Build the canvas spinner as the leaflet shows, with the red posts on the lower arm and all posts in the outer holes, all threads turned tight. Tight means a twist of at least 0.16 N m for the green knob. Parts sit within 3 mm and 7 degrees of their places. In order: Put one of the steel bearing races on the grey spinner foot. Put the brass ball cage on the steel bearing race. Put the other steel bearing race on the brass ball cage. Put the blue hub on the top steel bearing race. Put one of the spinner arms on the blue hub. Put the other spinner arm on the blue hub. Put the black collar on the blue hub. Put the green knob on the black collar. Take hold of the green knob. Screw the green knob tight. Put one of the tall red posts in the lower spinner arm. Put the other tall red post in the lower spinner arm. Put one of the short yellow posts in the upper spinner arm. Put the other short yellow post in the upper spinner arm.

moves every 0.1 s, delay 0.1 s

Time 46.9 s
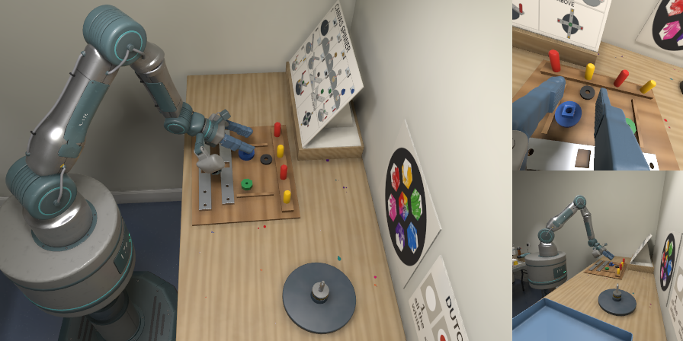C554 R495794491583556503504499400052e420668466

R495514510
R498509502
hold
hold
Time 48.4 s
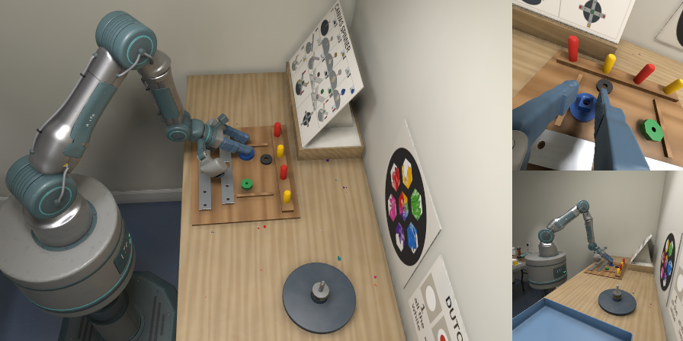C554 R494805496582556512514499401031e424677472

R499505500
hold
hold
hold
R499498500500500500469
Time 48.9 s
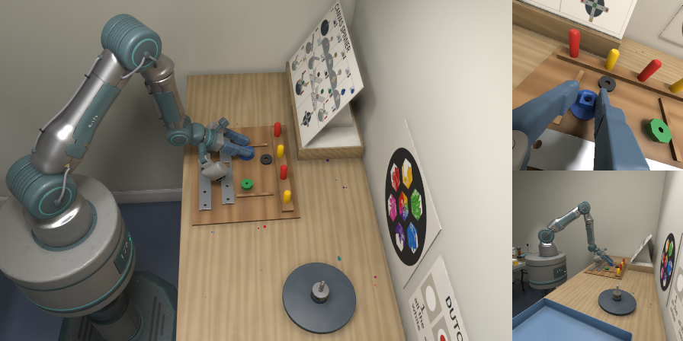C554 R494807496582556512515500401031e425679473

R499498502
hold
hold
hold
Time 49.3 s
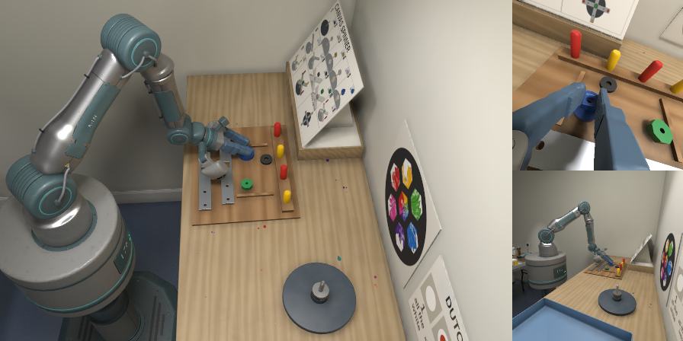C554 R494807497582556512515500401021e425679473

hold
hold
R499489496
R502479491
R509473474500504500500
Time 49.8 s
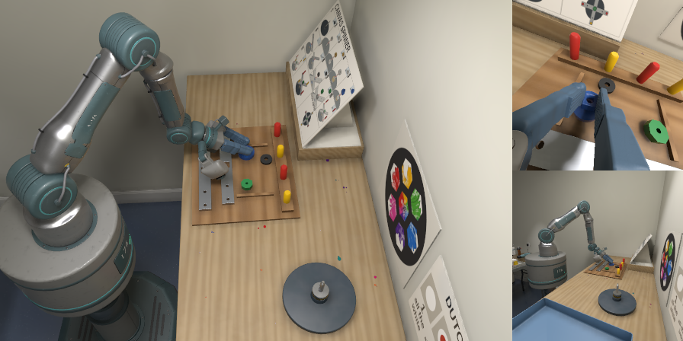C554 R495803495582556512515500401021e424675470

R516474457499508500500
R520478446499511500500
R521483441498512501500
R521486440498512501500
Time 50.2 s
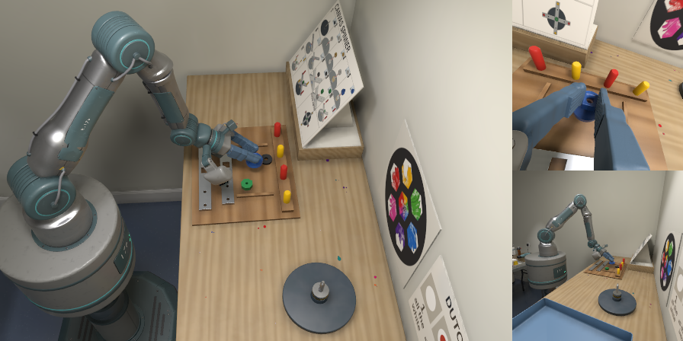C554 R503794474582557500501498400021e426667457

R522487440498513501500
R522487440499513501500
R522486440499512501500
R521487440499512501500
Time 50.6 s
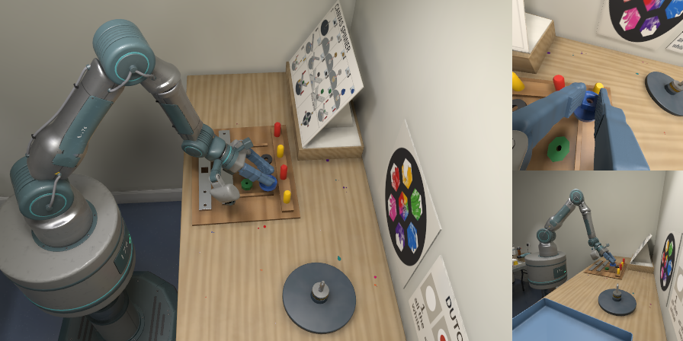C554 R513788448579559484483497402021e429663443

R521487440499512501500
R521487440500512500500
R521487440500512499500
R521487441500511499500
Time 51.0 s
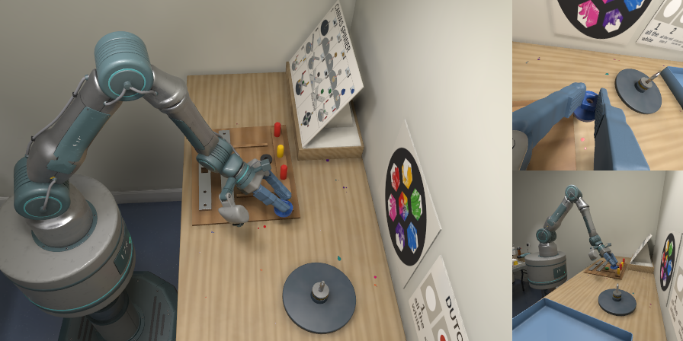C554 R523783421575559471466496406021e432661430

R522487441500511499500
R522487441500511499500
R521487441501510498500
R521488441501510497500
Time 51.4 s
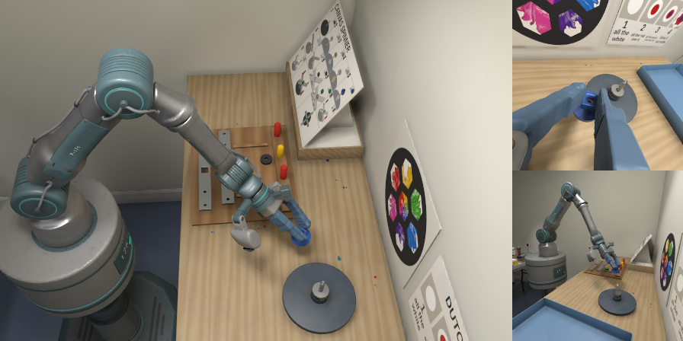C554 R533778395570559460452498412021e434662418

R521489442500509497500
R519494450499508497500
R514500460500506498500
R508507476500503499500
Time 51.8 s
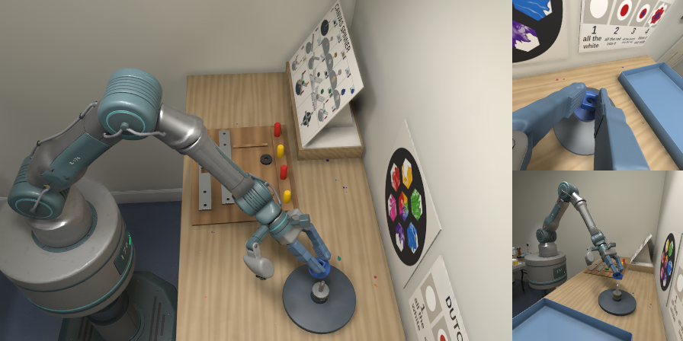C554 R541776373567557452442500419021e439666409

R503509490
R500506498
R499501501
hold
